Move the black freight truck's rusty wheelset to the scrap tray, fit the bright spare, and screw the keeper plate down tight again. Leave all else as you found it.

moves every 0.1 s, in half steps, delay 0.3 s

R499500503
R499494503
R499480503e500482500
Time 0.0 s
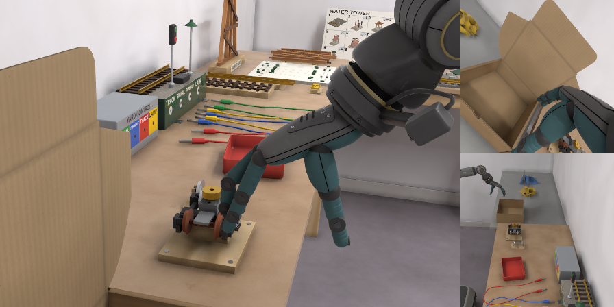C520 R513555358500600500403500524081t513490603i518589604m503590605e615519373

R499464503e500464500
R499456503e500454500
R499464503e500462500
R498478501e500478500
Re499492498
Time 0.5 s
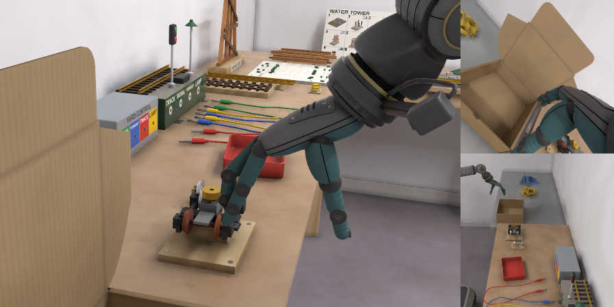C520 R513552358500600500403500524081t513490603i518589604m503590605e615516373

hold
hold
hold
R501496502498500501500
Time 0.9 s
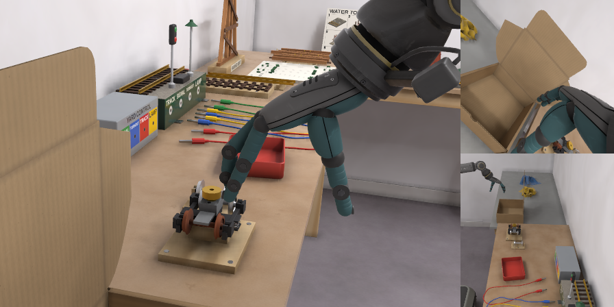C520 R513547358500600500403500524081t513490603i518589604m503590605e615511373

R503482498495500503500
R510458489490502506500
R517428482480504510500
R526400477472506512500e530466534
R536374483464510515500e535454547
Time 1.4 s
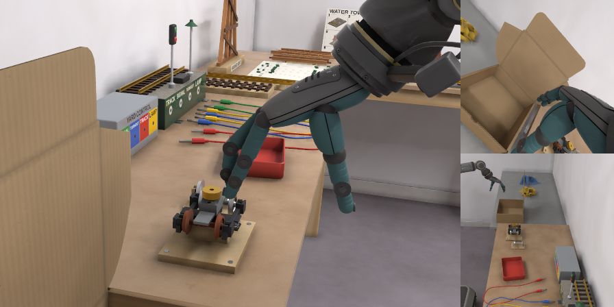C520 R513546358499600499403499524081t513490603i518589604m503590605e615511373

R552366501465514512500e541450560
R565380531474518504500e545450566
R573404563487522494500e542452573
R571428590494528487500e535454582
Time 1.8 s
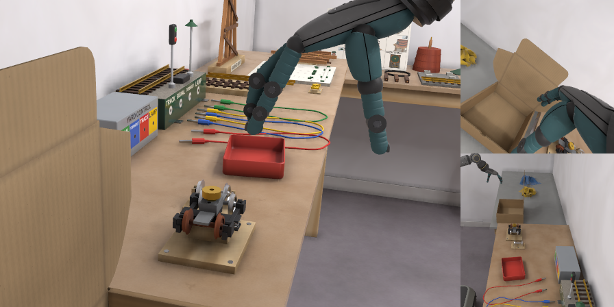C520 R518528354491598482404496529081t513490603i518589604m503590605e620506378

R564450613500534481500e522458590
R551470628502540476500e505464597
R532486635495548473500e486468600
R505496628475558471500e464476599
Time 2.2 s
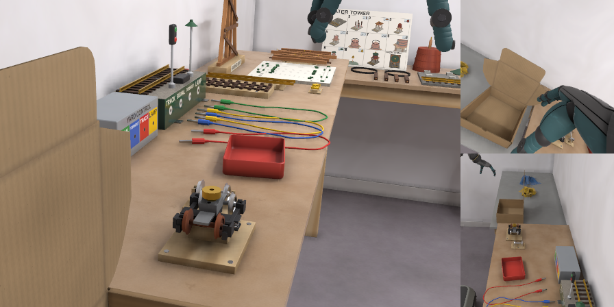C520 R530511364490596474409502542081t513490603i518589604m503590605e627497390

R479512616458568469500e443484595
R456538601452576466500
R444572585459580459500e407506566
R439600569472582454500e397516546
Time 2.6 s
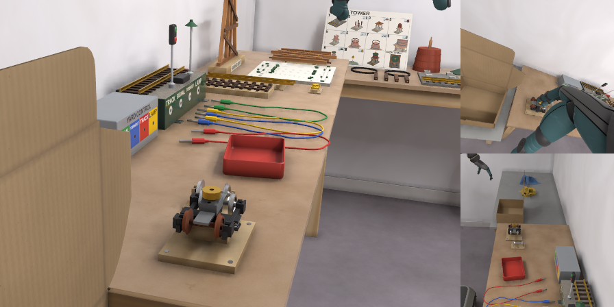C520 R535508385496595468427519566081t513490603i518589604m503590605e627491407

R444622550487582452500e391526521
R451634534503580451500e396534498
R462636523517574455500e402540477
R473630514530568461500e411544460
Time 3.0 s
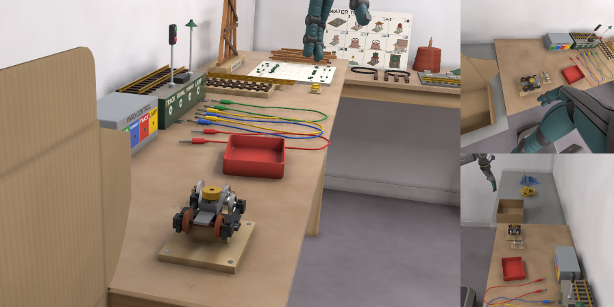C520 R526520399497585448473550582081t513490603i518589604m503590605e612492420

R485618507540562469500e425546449
R492600502545554478500e440546443
R499582498546546484500e452542440
R502564499545538489500e463538443
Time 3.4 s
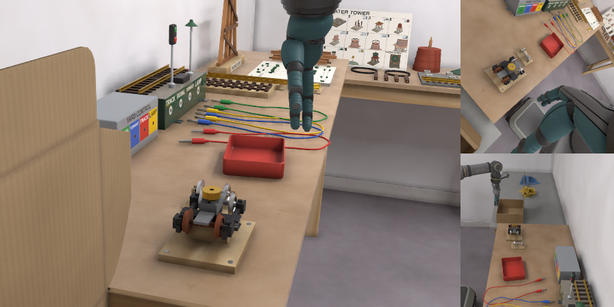C520 R520541403499589455519545588081t513490603i518589604m503590605e594498418

R505548497541530494500e473534448
R505534497537522499500e484528458
R503522498528516500500e490522468
R502512499517510501500
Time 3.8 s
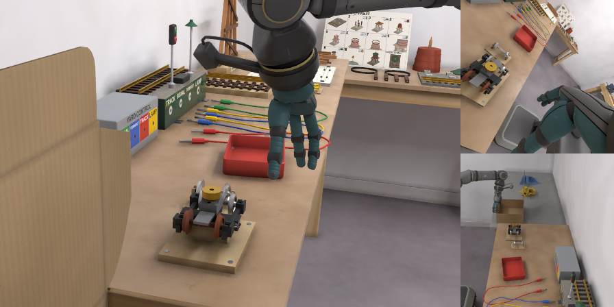C520 R520558404501599484551514585081t513490603i518589604m503590605e585506408

hold
R501502502
R501500502
hold
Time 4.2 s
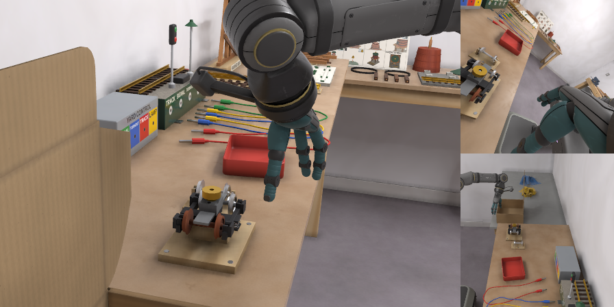C520 R520562404500600499559500581081t513490603i518589604m503590605e582510402

hold
hold
hold
R500498504
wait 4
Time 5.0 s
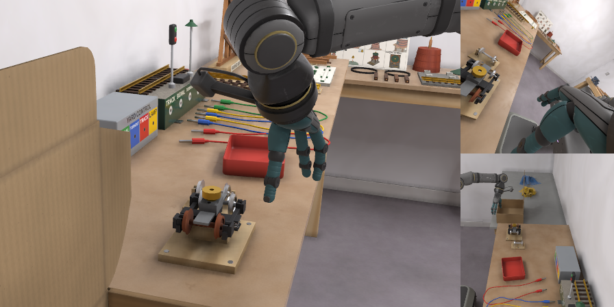C520 R520562404500600500559500581081t513490603i518589604m503590605e582510402

B503498500
B511492500
B524483500
B536475500
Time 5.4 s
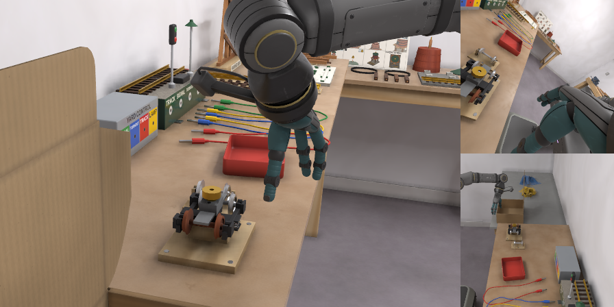C520 R520562404500600500559500581081t513490603i518589604m503590605e582510402

B543470500
B545469500
B542471500
R502498499502500499500 B534477499
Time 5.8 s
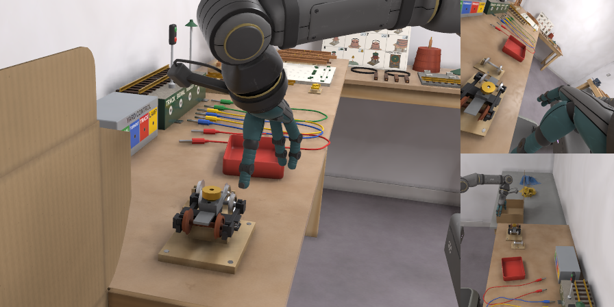C520 R511562415500600500559501581081t513490603i518589604m503590605e575510410

B522485499
hold
hold
R503498498 B500500500
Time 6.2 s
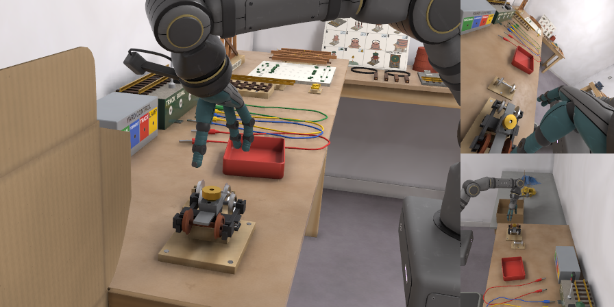C520 R498562429500600500559500580081t513490603i518589604m503590605e561510426

R499508503500504500500t500506501i500494501m500494500
R495516508500508500500t500511501i500489501m500488500
R498520504500510500500t500511501i500488501m500488500
R499520503500512500500t500512500i500489500m500488500
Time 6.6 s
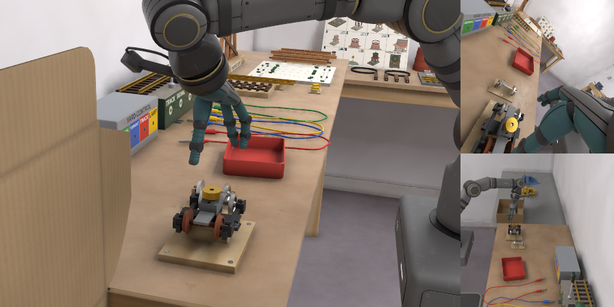C520 R497562430500600500559500580081t513490603i518589604m503590605e559510428

R498520504500514500500t500511500i500489500m500488500
R498520504500514500500t500512500i500489500m500488500
R498520504500514500500t500507500i500497500m500498500
R499520503498514501500t501524496i500486498m500492499
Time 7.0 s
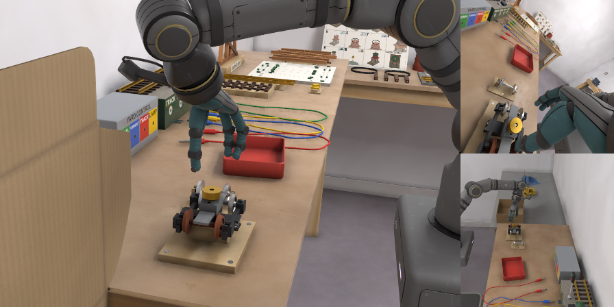C520 R497565431500600501564499577062t513502605i518576606m503577605e557511428

R499520503498514501500t500502500i500497500m500497500
R499518503500514500500t501511498i500490499m500493499
R498518504500514500500t500492501i500504500m500500501
R499520503500512500500i500503500m500501500
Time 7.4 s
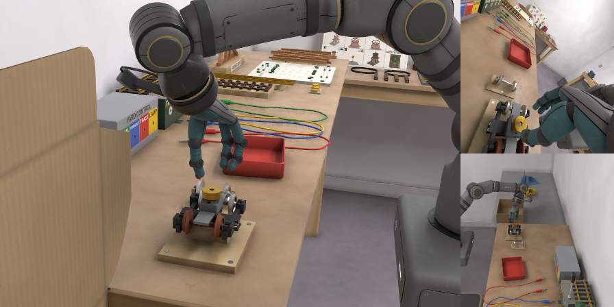C520 R496569431500600500571500571032t513520604i518563605m503566605e555513428

R499524503500512500500
R499526503498512501500
R499524503498510501500
R499520503
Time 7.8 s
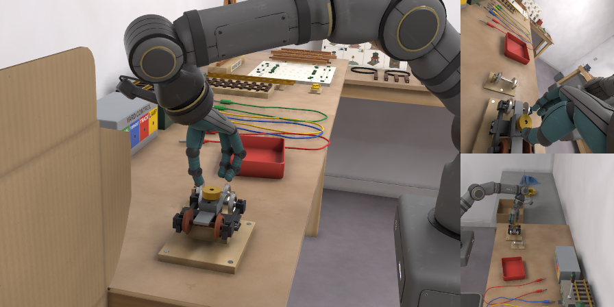C520 R496573431500600500576500565035t513516604i518563605m503564605e554515428

R501516502
R501512502
hold
hold
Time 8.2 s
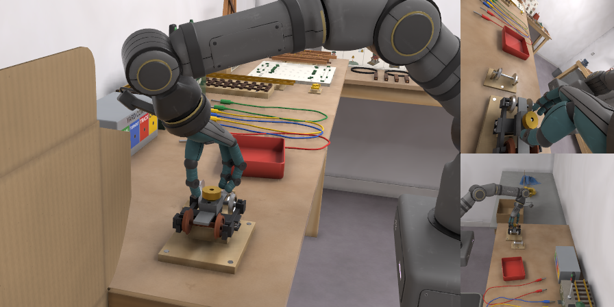C520 R496577431500600500579500561037t513514604i518564605m503565605e552517428

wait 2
Rt500506500i500495500m500495500
Rt500511500i500489500m500489500
R501498502500498500500t500507500i500496500m500498500
Rt502523493i499486496m500493498
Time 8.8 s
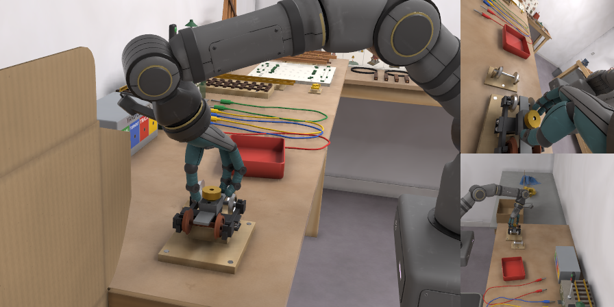C520 R496578431500600500579500561037t513514604i518564605m503565605e552517428

Rt500499500i500501500m500497500
R501500502500498500500t501510497i500492498m500496499
R502498503500496500500t503529487i499478492m500491497
R501500502500494500500t507545472i499467484m501485493
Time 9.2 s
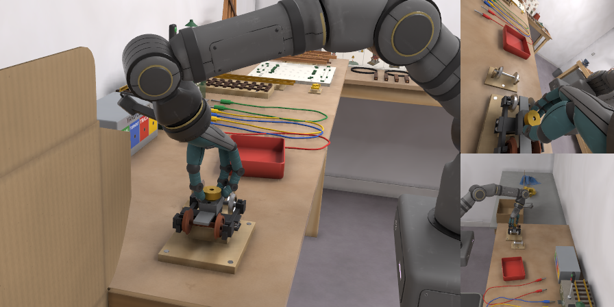C520 R496578431500600500579500561023t513523604i518557605m503559605e552517428

R501498502500484500500t508546469i499467482m501485493
R501498502500470500500i500466482m501485493
R500498504500454500500t508544471i499467483m500486494
R500498504500440500500t507540476i499471486m500487495
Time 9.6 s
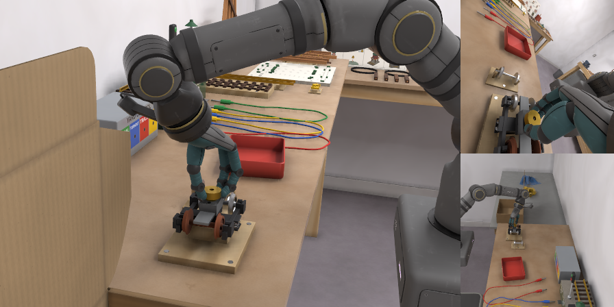C520 R496578431500600500578500563019t512524604i517556605m503555604e553517428

R500498504500416500500t506536481i499474489m500489496
R500498504500394500500t504531486i499478492m500492497
R500498504500378500500t503525490i500482494m500494498
R499498503500372500500t502521492i501485495m500496498
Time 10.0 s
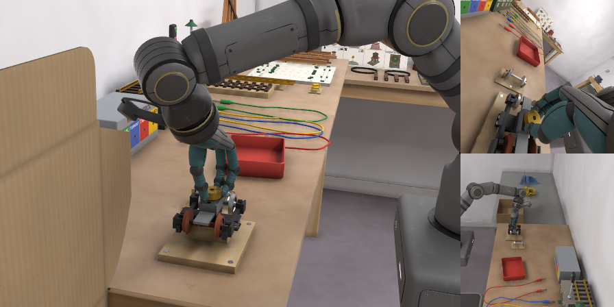C520 R496578431500600500561500579017t512525604i518556605m503554604e556513427

R499500503500370500500t502518494i500487496m501498499
R499500503500368500500t502516495i500489496
R499500503500368500500t502519494i499487496
R499500503500370500500t503523492i499485495m500496498
